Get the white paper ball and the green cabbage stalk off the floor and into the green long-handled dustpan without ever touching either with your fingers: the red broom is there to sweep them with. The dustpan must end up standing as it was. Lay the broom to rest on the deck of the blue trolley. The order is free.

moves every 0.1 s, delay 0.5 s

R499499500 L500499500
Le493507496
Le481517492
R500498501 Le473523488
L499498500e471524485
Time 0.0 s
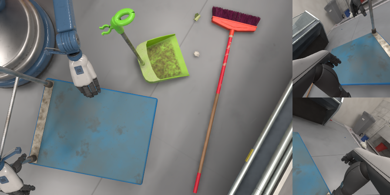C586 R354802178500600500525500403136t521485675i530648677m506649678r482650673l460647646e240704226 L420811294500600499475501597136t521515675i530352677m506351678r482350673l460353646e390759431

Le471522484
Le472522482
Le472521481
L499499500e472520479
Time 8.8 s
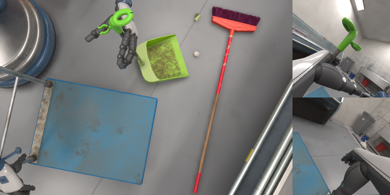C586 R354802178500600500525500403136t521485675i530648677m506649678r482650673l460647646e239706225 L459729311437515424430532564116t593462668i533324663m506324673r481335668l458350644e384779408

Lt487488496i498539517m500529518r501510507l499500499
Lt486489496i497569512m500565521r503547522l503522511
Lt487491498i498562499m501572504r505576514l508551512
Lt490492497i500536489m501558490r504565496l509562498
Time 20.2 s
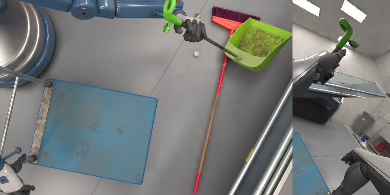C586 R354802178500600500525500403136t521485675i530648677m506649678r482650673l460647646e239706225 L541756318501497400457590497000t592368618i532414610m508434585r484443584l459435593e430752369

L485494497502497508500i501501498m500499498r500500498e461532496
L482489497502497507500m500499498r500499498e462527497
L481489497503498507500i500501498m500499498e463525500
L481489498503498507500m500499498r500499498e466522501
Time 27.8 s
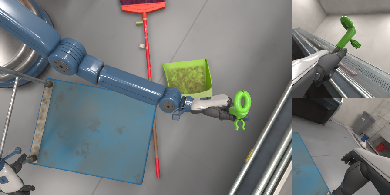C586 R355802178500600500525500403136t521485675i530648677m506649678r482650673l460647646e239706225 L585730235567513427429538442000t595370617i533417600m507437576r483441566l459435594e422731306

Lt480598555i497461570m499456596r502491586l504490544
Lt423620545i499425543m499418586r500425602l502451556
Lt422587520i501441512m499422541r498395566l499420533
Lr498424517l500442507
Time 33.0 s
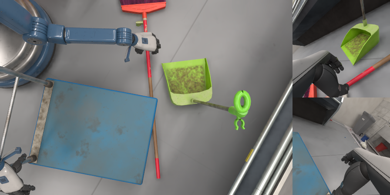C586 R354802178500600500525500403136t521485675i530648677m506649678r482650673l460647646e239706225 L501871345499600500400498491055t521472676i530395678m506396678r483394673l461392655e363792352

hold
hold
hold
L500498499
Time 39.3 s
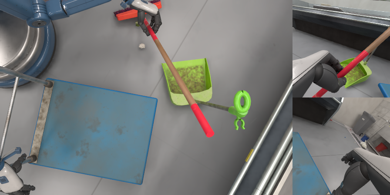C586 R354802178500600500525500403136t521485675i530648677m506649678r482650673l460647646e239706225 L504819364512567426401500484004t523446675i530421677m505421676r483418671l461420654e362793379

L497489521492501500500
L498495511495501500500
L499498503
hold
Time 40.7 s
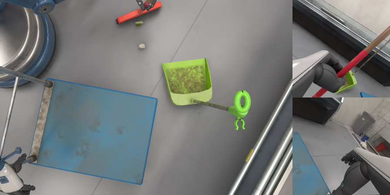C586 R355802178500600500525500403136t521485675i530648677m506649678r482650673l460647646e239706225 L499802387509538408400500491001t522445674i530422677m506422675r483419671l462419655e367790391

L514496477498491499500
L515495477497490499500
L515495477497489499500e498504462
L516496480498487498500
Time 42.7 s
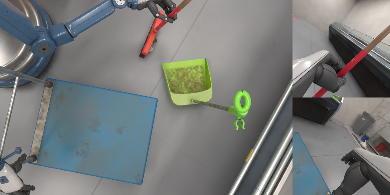C586 R355802178500600500525500403136t521485675i530648677m506649678r482650673l460647646e239706225 L536799372574527439436503423000t522445674i530422677m506424676r483420671l462420654e375785335

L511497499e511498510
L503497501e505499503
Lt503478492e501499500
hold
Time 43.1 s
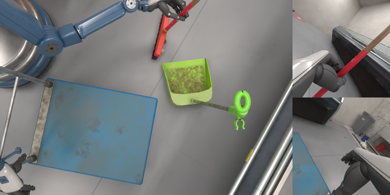C586 R355802178500600500525500403136t521485675i530648677m506649678r482650673l460647646e239706225 L550798374578524442439504421000t522445675i529422678m506425676r483420671l462421654e386782340

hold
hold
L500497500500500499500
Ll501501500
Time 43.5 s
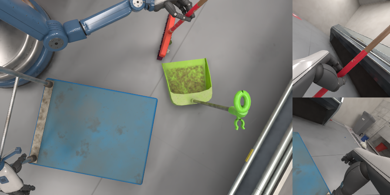C586 R354802178500600500525500403136t521485675i530648677m506649678r482650673l460647646e239706225 L555798373577523440438504422000t522445675i529423678m506426675r483420671l462421654e388782343

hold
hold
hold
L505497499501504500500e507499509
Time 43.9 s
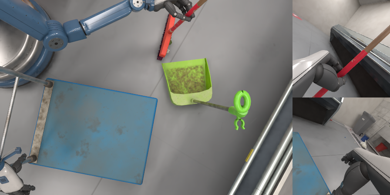C586 R355802178500600500525500403136t521485675i530648677m506649678r482650673l460647646e239706225 L555798373577523440438504422000t522445675i529423678m506426675r483420671l462421654e388782343

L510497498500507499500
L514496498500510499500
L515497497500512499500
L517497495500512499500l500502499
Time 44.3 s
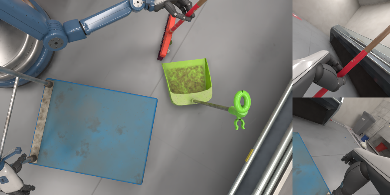C586 R355802178500600500525500403136t521485675i530648677m506649678r482650673l460647646e239706225 L555798373577522440438504422000t522445675i529423678m506426675r483420671l462421654e388782343

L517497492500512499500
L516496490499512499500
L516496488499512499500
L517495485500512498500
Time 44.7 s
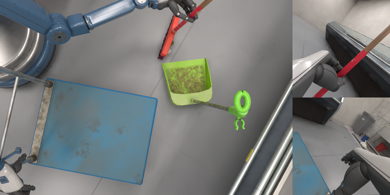C586 R354802178500600500525500403136t521485675i530648677m506649678r482650673l460647646e239706225 L560798371568522430428505431000t522445675i529423678m506426675r483421671l462421654e394781355

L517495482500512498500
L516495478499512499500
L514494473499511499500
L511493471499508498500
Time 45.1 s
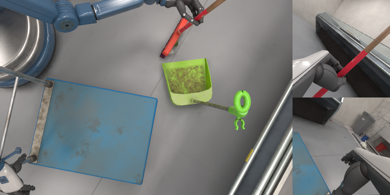C586 R354802178500600500525500403136t521485675i530648677m506649678r482650673l460647646e239706225 L567798366554520418416506446000t522445675i529423678m506426675r483421671l462422654e405775367

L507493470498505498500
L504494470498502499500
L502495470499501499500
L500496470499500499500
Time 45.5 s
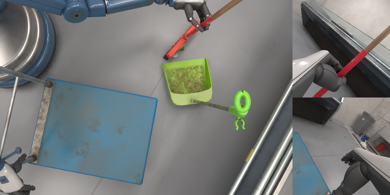C586 R355802178500600500525500403136t521485675i530648677m506649678r482650673l460647646e239706225 L574797354538517409407508463000t522445675i529423678m506426675r483421671l461421654e420763373

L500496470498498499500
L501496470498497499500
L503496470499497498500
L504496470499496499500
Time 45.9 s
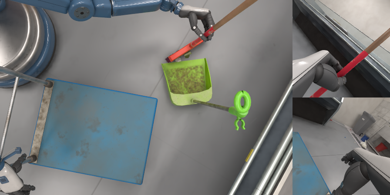C586 R354802178500600500525500403136t521485675i530648677m506649678r482650673l460647646e239706225 L576796342535514407406509466000t522444675i529425677m506428674r483421671l461420654e425758369

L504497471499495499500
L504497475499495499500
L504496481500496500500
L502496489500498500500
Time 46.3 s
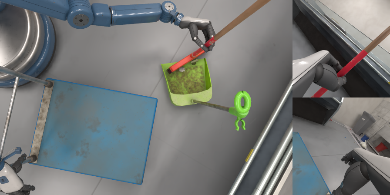C586 R354802178500600500525500403136t521485675i530648677m506649678r482650673l460647646e239706225 L577796329538511408408510463000t522444675i529425677m506428674r483421671l461420654e425758360

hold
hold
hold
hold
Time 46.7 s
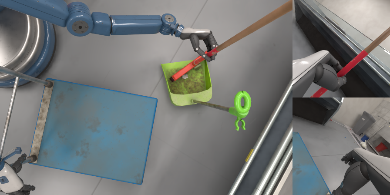C586 R355802178500600500525500403136t521485675i530648677m506649678r482650673l460647646e239706225 L580796318544510411410510457000t522444675i529425677m506428674r483421671l461421654e425756352

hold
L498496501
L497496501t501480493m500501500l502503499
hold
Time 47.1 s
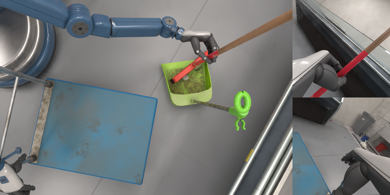C586 R354802178500600500525500403136t521485675i530648677m506649678r482650673l460647646e239706225 L581796317545510411411510456000t522444675i529425677m506428674r483421671l461421654e425756351

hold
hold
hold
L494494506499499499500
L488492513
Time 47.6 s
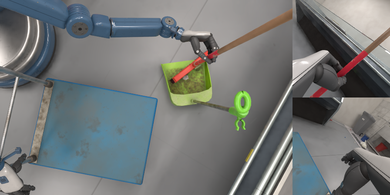C586 R354802178500600500525500403136t521485675i530648677m506649678r482650673l460647646e239706225 L580795317544510411411510456000t522444675i529425677m506429674r483421671l461421654e424756351

L484491516499498499500
L483488518499498499500
L483485517499499499500
L485480515498499499500
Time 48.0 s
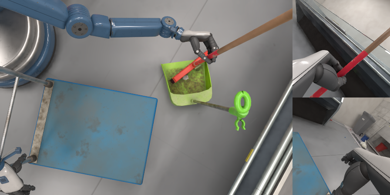C586 R355802178500600500525500403136t521485675i530648677m506649678r482650673l460647646e239706225 L579795318545509411411510456000t522444675i529425677m506429674r483421671l461421654e423758350

L487478513
L489477511499500499500e490507497
L492479510
L493484507499501499500
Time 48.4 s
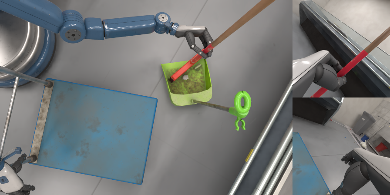C586 R354802178500600500525500403136t521485675i530648677m506649678r482650673l460647646e239706225 L573791326547508412412510453000t522444675i529425677m506429674r483421671l461421654e412767348

L496490504
hold
hold
hold
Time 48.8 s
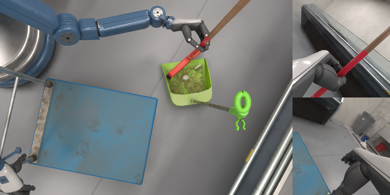C586 R354802178500600500525500403136t521485675i530648677m506649678r482650673l460647646e239706225 L568782331548506413413511453000t522444675i529425677m506429674r483421671l461420654e406772346

hold
hold
hold
hold
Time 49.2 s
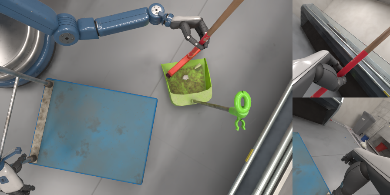C586 R354802178500600500525500403136t521485675i530648677m506649678r482650673l460647646e239706225 L567781331548506412412511453000t522444675i529425677m506429674r483421671l461420654e406772347

L498487500500501500500
L497475499501503501500
L495462498501504501500
L492456498501506501500
L488452493501508500500
L484453489501510500500e504499505
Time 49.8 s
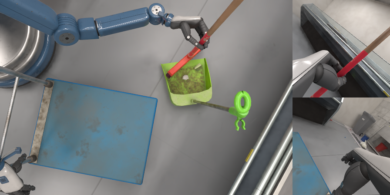C586 R355802178500600500525500403136t521485675i530648677m506649678r482650673l460647646e239706225 L567780331547505412412511454000t522444675i529425677m506429674r483421671l461420654e405772347

L477460480501513500500
L471469472501515500500
L467479467501516500500
L464486465500516500500
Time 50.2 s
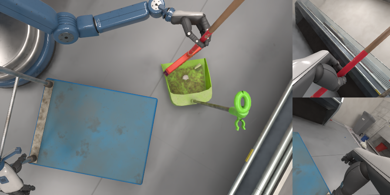C586 R354802178500600500525500403136t521485675i530648677m506649678r482650673l460647646e239706225 L563763329540507408408510461000t522444675i529425677m506429674r483421671l461421654e405773350

L463489464500516500500
L463490463500516500500
L463489463500516500500e495502495
L462491464500516499500
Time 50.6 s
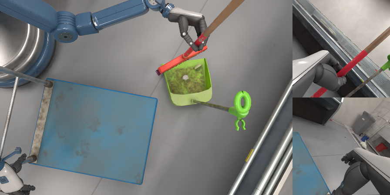C586 R354802178500600500525500403136t521485675i530648677m506649678r482650673l460647646e239706225 L551750317521509403402510480000t522444675i529425677m506429674r483421671l461421654e404775351

L462491463500516499500
L463493463501517500500
L463495462501518500500
L464497463501519500500
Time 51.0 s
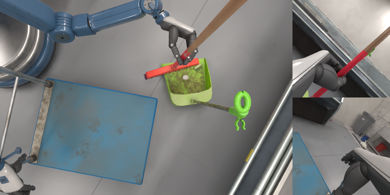C586 R355802178500600500525500403136t521485675i530648677m506649678r482650673l460647646e239706225 L534747301499510400400509502000t522444675i529425677m506429674r483421671l461420654e400777350

L465500463501520500500
L466501465501520499500e510492493
L466504467501520499500
L467505469501519499500
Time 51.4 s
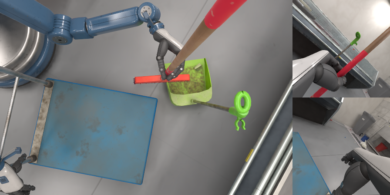C586 R354802178500600500525500403136t521485675i530648677m506649678r482650673l460647646e239706225 L517744284476511404404509526000t522444675i529425677m506429674r483421671l461421654e399777348

L469504472502518499500
L471503476502516499500
L477502482501512499500
L484501488500508499500
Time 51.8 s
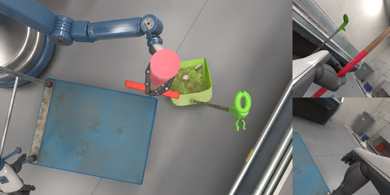C586 R354802178500600500525500403136t521485675i530648677m506649678r482650673l460647646e239706225 L501746269449513415415508552000t522444675i529425677m506429674r483421671l461420654e401775346

L492499494500504499500
L497498499t501481493i499513495l501503499
hold
hold
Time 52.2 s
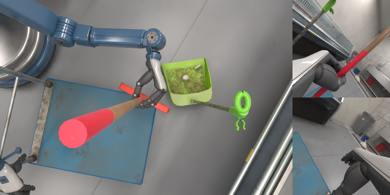C586 R354802178500600500525500403136t521485675i530648677m506649678r482650673l460647646e239706225 L488749259431514429429508570000t522444675i529425677m506429674r483421671l461421654e404773344

L499497500501500499500
hold
L498501499501500499500
L497509497502500498500
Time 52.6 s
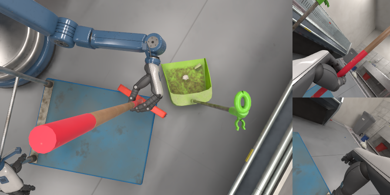C586 R354802178500600500525500403136t521485675i530648677m506649678r482650673l460647646e239706225 L486750257429515432432508573000t521444675i529425677m506429674r483421671l461420654e405772343

L494516493503500497500
L490518488505500496500
L484516479507500495500
L478511469509500494500
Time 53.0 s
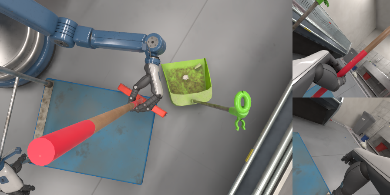C586 R354802178500600500525500403136t521485675i530648677m506649678r482650673l460647646e239706225 L485750257429516432432508573000t521444675i529425677m506429674r483421671l461421654e405772343

L473509462511500492500e489503488
L472509460512500491500
L471513460513500492500
L472516461512500492500
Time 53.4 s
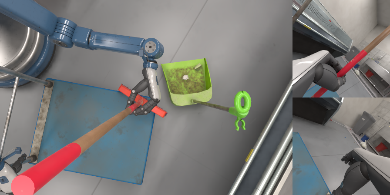C586 R355802178500600500525500403136t521485675i530648677m506649678r482650673l460647646e239706225 L482759251429524433432506573000t521444675i529426677m506429674r483421671l460420654e402774343

L472519461512500491500
L473522462512500491500
L473524464512500491500
L475527466512499491500
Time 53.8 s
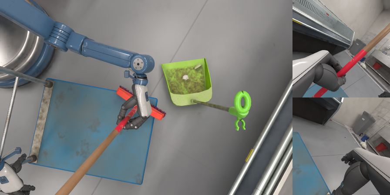C586 R354802178500600500525500403136t521485675i530648677m506649678r482650673l460647646e239706225 L470766234433542439433501575000t521444675i529425677m506429674r483421671l461420654e397776339

L476529467511499491500e489500484
L476532468511500491500e489500482
L477533469512500491500
L478535472512500491500
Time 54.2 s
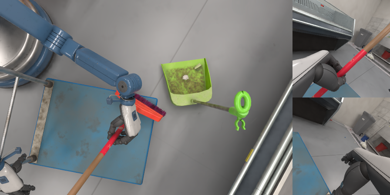C586 R354802178500600500525500403136t521485675i530648677m506649678r482650673l460647646e239706225 L459777218438560450434495575000t521444675i529425677m506429674r483421671l461421654e394776334

L479537474511500491500
L480539476511500491500
L480540480511500491500
L477541484511502491500
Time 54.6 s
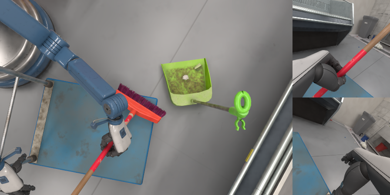C586 R354802178500600500525500403136t521485675i530648677m506649678r482650673l460647646e239706225 L449792204446575462433490574000t521444675i529425677m506429674r483421671l461421654e390776327

L474541490511504491500
L471541498510506491500
L469539505509507491500
L466536511508509492500
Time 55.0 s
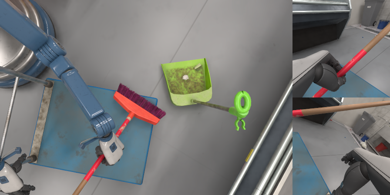C586 R354802178500600500525500403136t521485675i530648677m506649678r482650673l460647646e239706225 L441811194455586476433485572000t521444675i529425677m506429674r483421671l461421654e387774321

L466534516507510492500
L468532519506509493500
L471530519506509494500
L475526518505509494500
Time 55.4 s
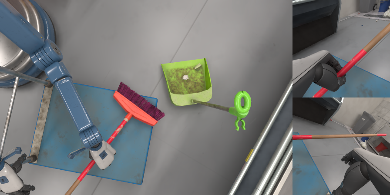C586 R354802178500600500525500403136t521485675i530648677m506649678r482650673l460647646e239706225 L430830192465593494437481575000t522444675i529425677m506429674r483421671l461421654e382775318

L479522517504507495500
L483520516504506496500
L489516511503504496500e503501506
L495513505503502497500e508497502
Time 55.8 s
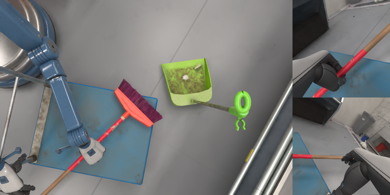C586 R354802178500600500525500403136t521485675i530648677m506649678r482650673l460647646e239706225 L416845200475597508446479582000t522444675i529425677m506429674r483421671l461421654e376781325

L499508501502501498500e507496498
Le503498497
hold
hold
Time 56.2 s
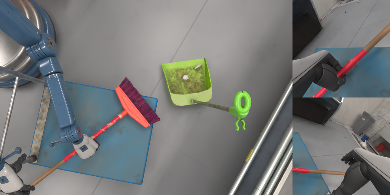C586 R354802178500600500525500403136t521485675i530648677m506649678r482650673l460647646e239706225 L409855207484597516452478585000t522444675i529425677m506429674r483421671l461421654e374784330

hold
hold
hold
L500498500
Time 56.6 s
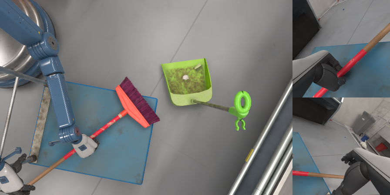C586 R355802178500600500525500403136t521485675i530648677m506649678r482650673l460647646e239706225 L409858207485597518452477585000t522444675i529425677m506429674r483421671l461421654e376783330

hold
L500498499
hold
L500497500
L500498501t500486496i500510497
L500499501t500495499i500503499l500501500
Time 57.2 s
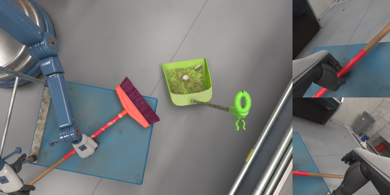C586 R354802178500600500525500403136t521485675i530648677m506649678r482650673l460647646e239706225 L409858207485597518452477585000t522444675i529425677m506429674r483421671l461421654e376783330

L500500500t500501500i500501500l500499500
Li500501499m500499500r500499500
Lt500500499i500501499m500498500r500498500l500499500
Lt500500499i500500499m500498500r500498500l500499500
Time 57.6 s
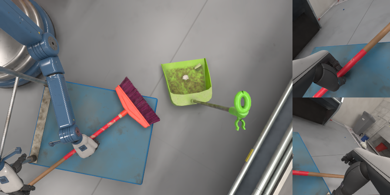C586 R354802178500600500525500403136t521485675i530648677m506649678r482650673l460647646e239706225 L409859207485597518452477585000t522444675i529425677m506429674r483421671l461421654e376783330

Lt500502499i499498499m500496500r500496500l500497500
Lt500508501i500491500m500491501r500493501l500491500
Lt499513501i500486500m500489501r500489501l499489501
Lt500514502i501483500m500486501r500487501l500487501
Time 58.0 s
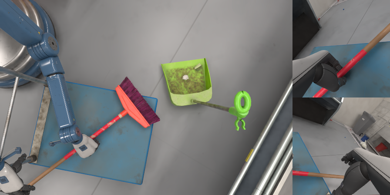C586 R354802178500600500525500403136t521485675i530648677m506649678r482650673l460647646e239706225 L409859207485597518452477585000t522446675i529423678m506428674r483420671l461420654e376783330

L500495501t500513501i501482499m500484500r500487501l500488501
L499487501t500511500i501489500m500480500r500488501l500488500
L499478501t500511500i500493501m500486501r500489500l500489500
L500468500t500511500i500495501m500491501r500489500l500489500
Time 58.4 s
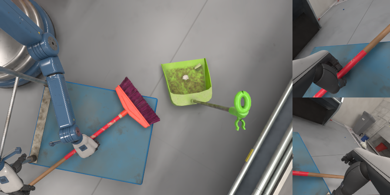C586 R354802178500600500525500403136t521485675i530648677m506649678r482650673l460647646e239706225 L409859207485597518452477585019t521454676i529413677m506416677r483412672l461411654e376783330

L500464500t500511500i500493500m500493501r500489500l500490500
L500469499t500511500i500491500m500492500r500490500l500489500
L499477499t500511500i500490500m500490500r500490500l501493500
L499487500t500511500i500489500m500490500r500490500l501493501
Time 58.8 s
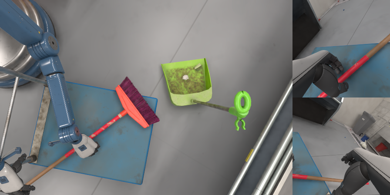C586 R354802178500600500525500403136t521485675i530648677m506649678r482650673l460647646e239706225 L409853207486597517452478585056t521472676i530394678m506393677r483393673l461393655e377783331

Lt500511500i500489500m500490500r500489500l501494500
L500498501500500500500t500511500i500489500m500490500r500489500l500493499
L500498500t500511500i500490500m500489500r500489500l499491497
Lt500511500i500490500m500489500r500490500l499489496
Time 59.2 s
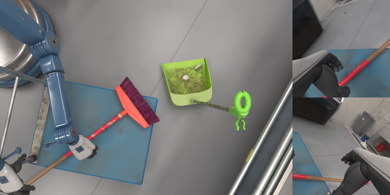C586 R354802178500600500525500403136t521485675i530648677m506649678r482650673l460647646e239706225 L409842207486597517452478585078t521484677i530385678m506384678r483381673l461381655e378783331

Lt500511500i500490500m500489500r500490500l499488495
Lt500510499i500491500m500490500r500490500l499489495
Lt500509498i500490499m500490500r500491500l500491496
Li500492499m500491500l500493497
